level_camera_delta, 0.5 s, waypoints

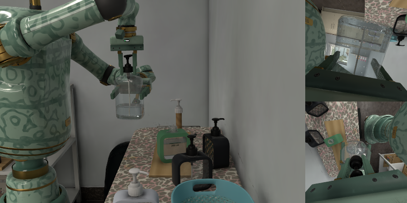R -90 184 1298, -1 100 3, -100 -1 -4, 33. L -95 267 1280, -27 17 -95, 96 -2 -27, 95. Base. Camera 1260, -1 22 98, 100 3 0

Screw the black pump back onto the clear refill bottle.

R499501502498628503491 L500499500501500501489 B500500500
